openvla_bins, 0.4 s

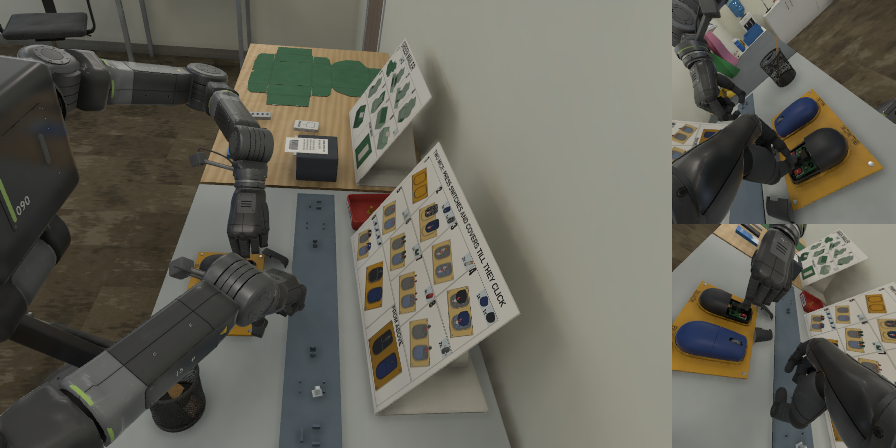R -112 161 746, -8 75 65, 36 -59 72, 13, tips 17 27 107, 17 67 107, 6 43 74, -10 41 65, -21 39 59. L -189 64 887, -7 79 60, -4 -61 79, 0, tips 15 -39 124, 16 -57 126, 6 -44 67, -10 -41 60, -22 -41 53. Base. Camera 1493, 7 -76 -65

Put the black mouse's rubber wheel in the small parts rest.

128 128 128 128 128 128 35 128 128 128 128 128 128 128 128 128 128 128 128 128 128 128 151 115 136 128 128 128 1 128 128 128 128 128 128 128 128 128 128 128 128 129 128 129 128 128 128
